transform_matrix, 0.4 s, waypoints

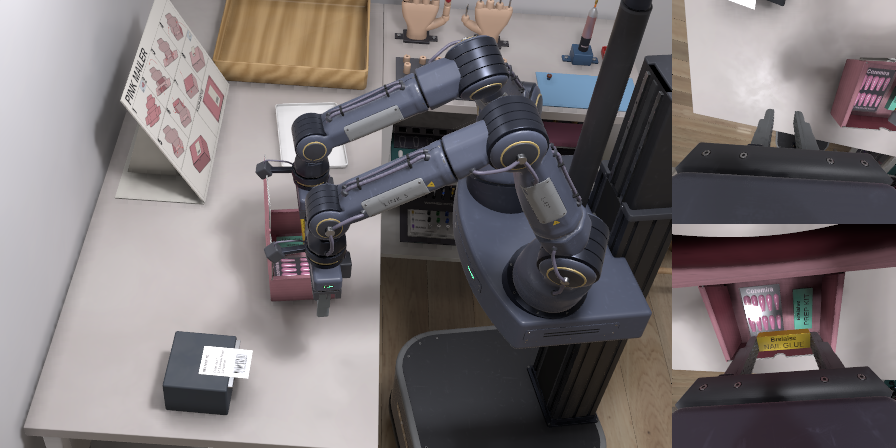R 500 -20 101, 0 -1 -100, -3 -100 1, 69. L 506 207 136, 0 0 -100, -2 -100 0, 26. Base. Camera 705 1253 1393, -14 -69 -71, -99 15 5
right matrix: 0.999 -0.033 -0.004 0.500 -0.033 -0.999 -0.005 -0.020 -0.004 0.005 -1.000 0.101; gripper: 0.069
left matrix: 1.000 -0.020 -0.001 0.506 -0.020 -1.000 -0.002 0.207 -0.001 0.002 -1.000 0.136; gripper: 0.026
base: 0.000 0.000 0.000

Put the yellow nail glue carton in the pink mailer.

right matrix: 0.999 -0.041 0.001 0.509 -0.041 -0.999 -0.001 0.015 0.001 0.001 -1.000 0.101; gripper: 0.067
left matrix: 1.000 -0.020 -0.001 0.506 -0.020 -1.000 -0.001 0.206 -0.001 0.001 -1.000 0.136
base: 0.000 0.000 0.001
